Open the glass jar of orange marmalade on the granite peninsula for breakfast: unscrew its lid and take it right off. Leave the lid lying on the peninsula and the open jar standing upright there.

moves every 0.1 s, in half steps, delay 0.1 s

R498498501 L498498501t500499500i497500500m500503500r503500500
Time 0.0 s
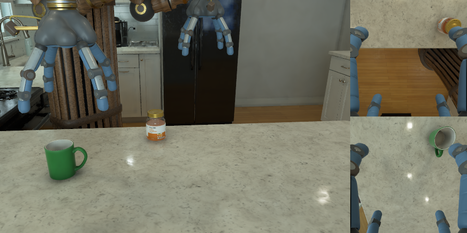C520 R440546416500600500566500576195t500390679i609500679m500609679r391500679e478475513 L525536534500600500434500424195t500610679i610500679m500390679r390500679e563466631

Lt500494500i491500502m500509502r509500502
Li480500505m500520505r520500505
Lt500495500i480500505m500520505r520500505
Li480500504m500520504r520500504
Li480500502m500520502r520500502
Li480500501m500520501r520500501
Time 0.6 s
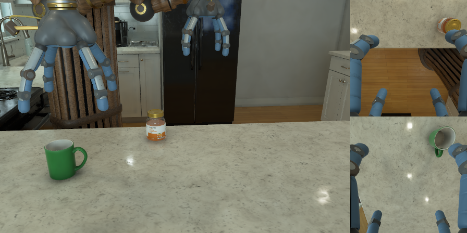C520 R440546416500600500566500576195t500390679i609500679m500609679r391500679e478475513 L525536534500600500434500424169t500602679i587500684m500413684r413500684e563466631

Li480500500m500520500r520500500
Li480500499m500517499r520500499
Lt500501500i481500498m500512498r519500498
Lt500502500i481500497m500509498r519500497
Lt500503500i481500496m500507498r518500497
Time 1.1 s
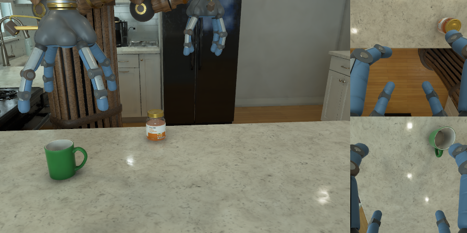C520 R440546416500600500566500576195t500390679i609500679m500609679r391500679e478475513 L525536534500600500434500424142t500603679i556500684m500441684r444500684e563466631

Lt500503500i481500495m500506498r516500497
Li482500494m500505497r515500497
Li482500493m500504497
Li483500492m500503498
L497498503i484500491r502500499
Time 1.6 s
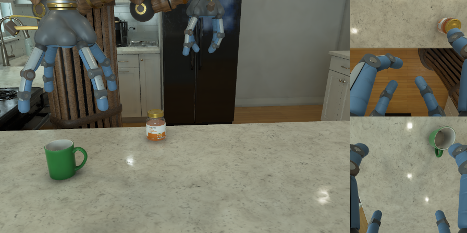C520 R440546416500600500566500576195t500390679i609500679m500609679r391500679e478475513 L525536534500600500434500424136t500607679i527500676m500451680r468500680e563466631

Li484500490
Li485500490
Li486500489
Li486500488
R499500504500502500500t500503500i497500500m500497500r503500500 L496500501i487500488
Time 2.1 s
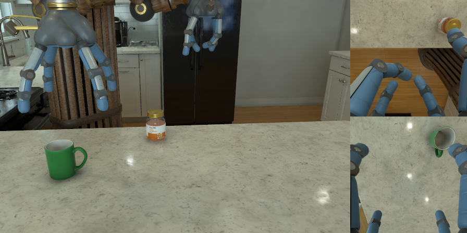C520 R440546416500600500566500576195t500390679i609500679m500609679r391500679e478475513 L525536534500600500434500424135t500607679i502500661m500452679r470500679e563466632

R502500509500508500500t500509500i491500500m500491500r509500500 L495502503494504498500i488500487
R505500518500516500500t500512500i489500500m500489500r511500500 L493506502488508497500i489500487
R511500534500526500500t500510500i489500500m500489500r511500500 L490516505480516496500i490500486
R519502549500534500500t500507500i489500500m500489500r511500500 L488524507474522497500i491500486
R525504565500536500500t500505500i489500500m500489500r511500500 L486534506470522496500i492500485
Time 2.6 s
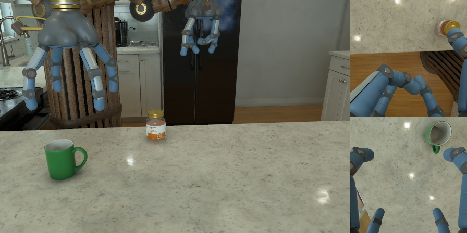C520 R442547420500600500574500567175t500403679i597500679m500597679r403500679e480476517 L524538534502600492429495429135t500607679i484500641m500452679r470500679e564468636

R530506575500536500500t500505500i489500500m500489500r511500500 L482540505470522496500i492500485
R531510580500536500500t500506500i489500500m500489500r511500500 L480544505470524496500i495500487
R531514580500536500500t500507500i489500500m500489500r511500500 L479544502469524493500i497500490
R530514577502536501500t500508500i489500500m500489500r511500500 L479544502469524493500i499500492
R530514577502536501500t500509500i489500500m500489500r511500500 L478544504470524496500i500500493
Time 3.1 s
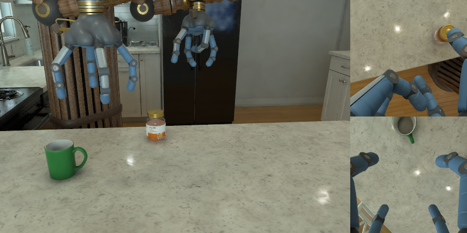C520 R451549440500600499593500536148t500413679i580500679m500580679r420500679e487479538 L520549534502593464415482450134t500607679i474500620m500452679r470500679e568482650

R530516577502536501500t500509500i489500500m500489500r511500500 L479544502470524496500
R530518577502536499500t500509500i488500500m500488500r512500500 L479544502470524496500
R529518575502534499500t500509500i495500500m500495500r505500500 L479544502470522496500
R529518575502534501500t500509500i495500500m500495500r505500500 L479544502470522496500
R528518577500536500500t500511500 L479546500471524494500
